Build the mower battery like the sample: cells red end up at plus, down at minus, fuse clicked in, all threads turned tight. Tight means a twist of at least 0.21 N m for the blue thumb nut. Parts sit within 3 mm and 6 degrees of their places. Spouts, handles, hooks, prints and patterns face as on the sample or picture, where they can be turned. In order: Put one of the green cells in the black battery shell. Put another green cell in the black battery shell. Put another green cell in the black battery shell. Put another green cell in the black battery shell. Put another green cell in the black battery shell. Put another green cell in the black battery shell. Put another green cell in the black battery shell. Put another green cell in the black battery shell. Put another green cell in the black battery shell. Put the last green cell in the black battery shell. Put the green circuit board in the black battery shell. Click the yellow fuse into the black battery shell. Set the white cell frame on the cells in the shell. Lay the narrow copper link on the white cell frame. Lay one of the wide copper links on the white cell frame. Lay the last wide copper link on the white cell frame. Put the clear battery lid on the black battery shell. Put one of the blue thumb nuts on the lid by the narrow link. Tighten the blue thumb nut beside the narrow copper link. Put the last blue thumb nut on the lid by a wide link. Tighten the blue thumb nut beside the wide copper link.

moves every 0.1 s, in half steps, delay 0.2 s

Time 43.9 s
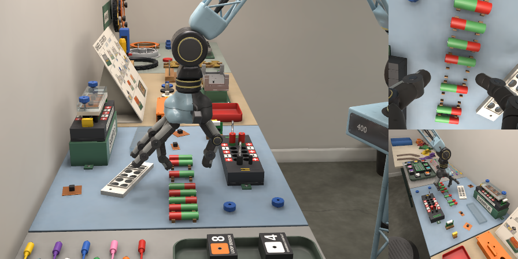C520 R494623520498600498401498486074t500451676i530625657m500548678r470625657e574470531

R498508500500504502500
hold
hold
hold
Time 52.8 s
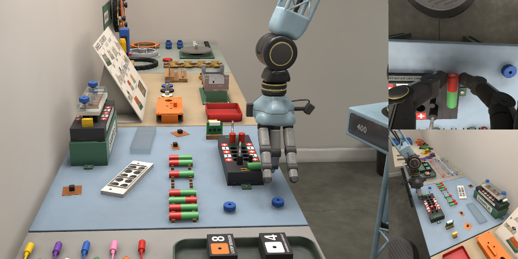C520 R546626528499600494505494400016t500479676i530618663m500518678r470619662e601456545

R496460499501500504500r500501499
R494456499500500508500
R487454499499500513500
R484458500499500513500
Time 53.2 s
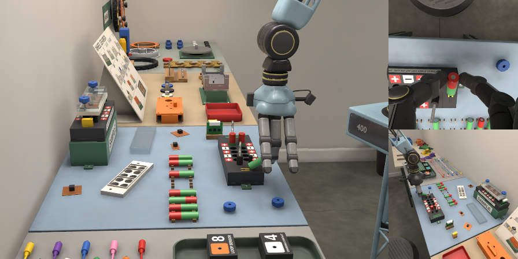C520 R546619528498600495505495400016t500479676i530617664m500518678r470618663e609454545

R477464499499500513500
R475472500500500510500
R480482501500500508500
R487490499
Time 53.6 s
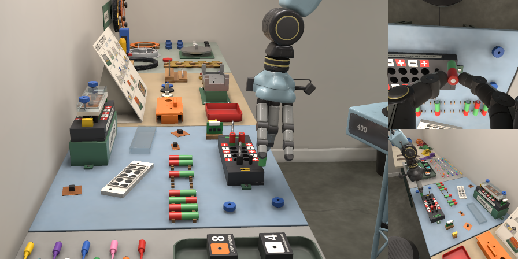C520 R542611528489599494505494400016t500479676i530617664m500518678r470617664e619451544

hold
R498498498500500502500
R500500500
hold
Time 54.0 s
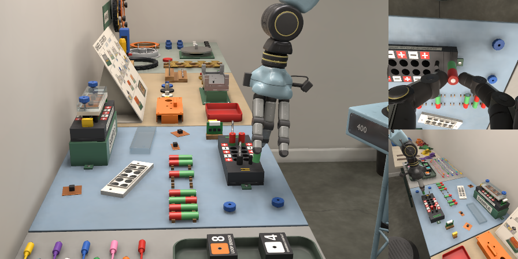C520 R540609528486599494505495400016t500479676i530617664m500518678r470617664e621451544

R500500502500502500500t500503499m500495498
R498494509500510498500t500505499i500500499m500491497r500500499
R492488518500520498500t500506498i500497502r500497502
R482482537499538496500i500495503r500495503
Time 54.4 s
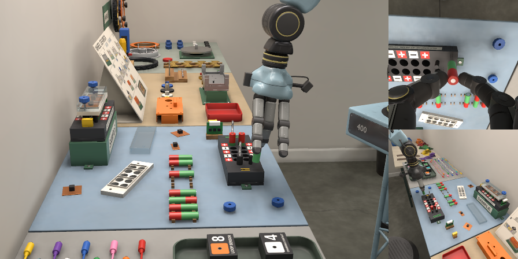C520 R539609528485599494504495400015t500479676i530617664m500517678r470616664e622451544

R475480551499554494500i500497502r500497502
R468484567498566492500i500499501r500499501
R466494574498570492500
R464508576499572494500
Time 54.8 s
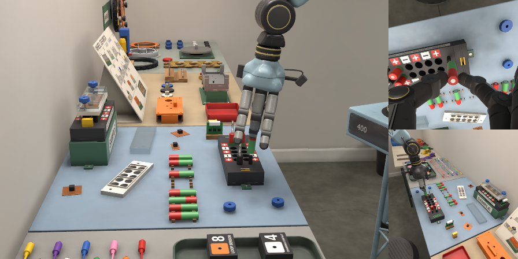C520 R536605536487599497475494403014t500480675i530607671m500517678r470607671e622451545

R465520572497570495500
R473528560497560495500
R479532544497548497500
R489530525500530498500
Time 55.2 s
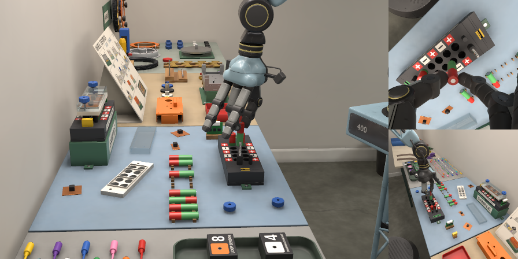C520 R529607551491600499432494427014t500480675i530608670m500517678r470609670e614452547

R494522512500514500500
hold
R500504500
hold
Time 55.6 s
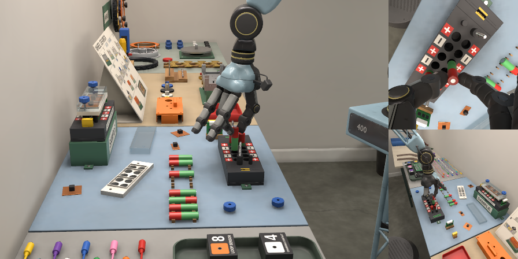C520 R526613556493600500420494441014t500480675i530608670m500517678r470609670e605455549

hold
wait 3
R500504500
R500506500500500498500
R500510500
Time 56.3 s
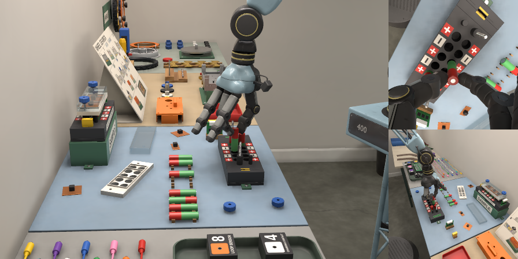C520 R527613555493600500420494440014t500480675i530608670m500517678r470609670e605455549

R500510500
R502510500
R500508500
hold
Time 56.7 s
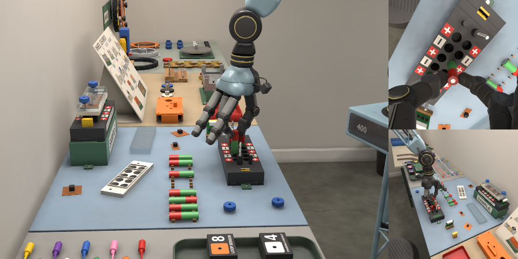C520 R527615555494600500420495440014t500480675i530608670m500517678r470609670e603455549

hold
hold
R500504500
R500512500
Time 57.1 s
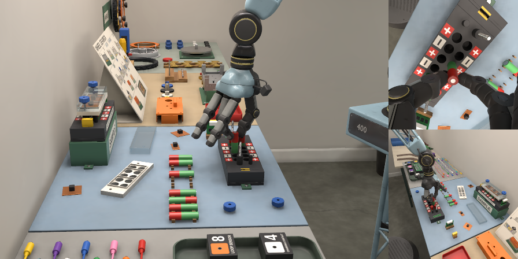C520 R527616555494600500420495440014t500480675i530608670m500517678r470609670e602456549

R500520500
R500522500
R500520500
R500516500t500504499i500499500m500494498r500499500
